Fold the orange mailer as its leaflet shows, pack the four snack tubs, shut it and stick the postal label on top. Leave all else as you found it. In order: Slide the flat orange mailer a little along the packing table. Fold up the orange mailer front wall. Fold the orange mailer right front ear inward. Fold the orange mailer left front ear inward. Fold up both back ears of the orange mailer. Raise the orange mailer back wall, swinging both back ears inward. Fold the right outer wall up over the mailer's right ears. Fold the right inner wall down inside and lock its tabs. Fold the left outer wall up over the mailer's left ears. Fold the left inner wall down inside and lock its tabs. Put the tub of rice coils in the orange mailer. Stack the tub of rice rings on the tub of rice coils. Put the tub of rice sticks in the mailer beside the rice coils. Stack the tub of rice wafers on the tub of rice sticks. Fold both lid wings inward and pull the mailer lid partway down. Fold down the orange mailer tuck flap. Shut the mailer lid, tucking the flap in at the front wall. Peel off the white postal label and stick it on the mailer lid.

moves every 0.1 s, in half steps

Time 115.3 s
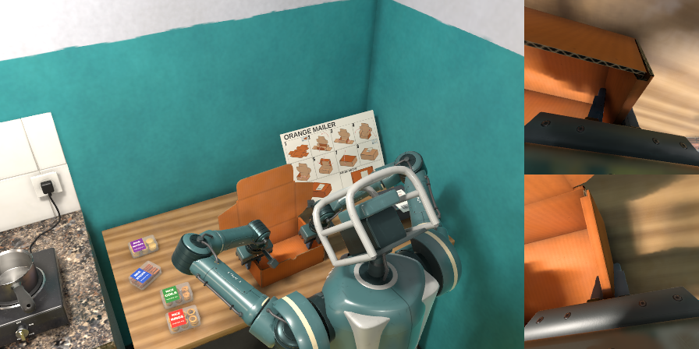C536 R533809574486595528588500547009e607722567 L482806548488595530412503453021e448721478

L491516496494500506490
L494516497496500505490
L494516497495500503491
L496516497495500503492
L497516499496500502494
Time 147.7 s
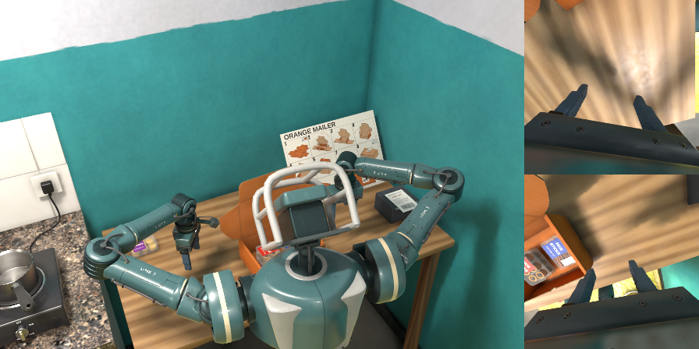C536 R558774571500600500597500526060e625717537 L433786539501600499485499401082e392721477

L416512564501472502500e504504516
L416512567500474500500e508502527
L417510568500474500500e508506532
L417510566501472502500e510506535
L417510566501472502500e514506538
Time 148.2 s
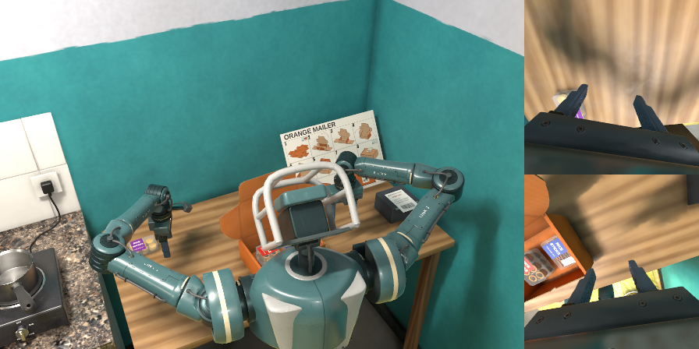C536 R558774571500600500597500526060e625717537 L411789557501600499511499401082e393723484

L417512566501472502503e519508547
L420512566501474502500
L420510566501474502500
L424510562503474501500
L428510560503476501500
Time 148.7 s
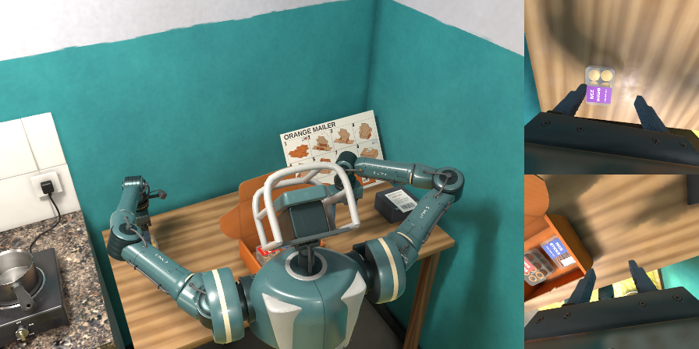C536 R558774571500600500597500526060e625717537 L389792574501600499536499407085e400728499

L452508542501484502500
L483504519501494502500
hold
L501498502
hold
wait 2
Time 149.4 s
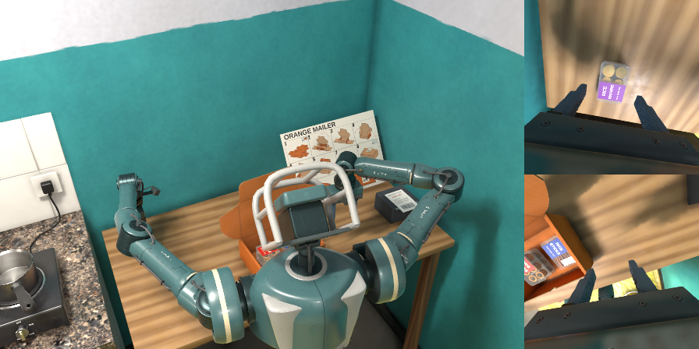C536 R558774571500600500597500526060e625717537 L385793578500600500540500408085e405731506

L502538499500496500497
L503574496500492500500
L500582496500492500497
L499564498
L500536500
